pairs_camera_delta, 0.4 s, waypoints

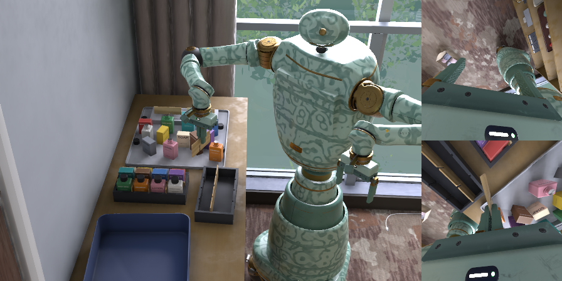R -34 -3 2093, 0 82 57, -85 -30 43, 3. L 458 156 1765, 0 82 57, -65 -43 62, 110. Base. Camera 1352, 0 -82 -57

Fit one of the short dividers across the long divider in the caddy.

R: position x=+18 y=+37 z=-54 rotation rx=-0.6 ry=+21.9 rz=+15.2 grip=-3 | L: position x=+0 y=+0 z=+0 | base forward=+0 left=+0 turn_left=+0.0
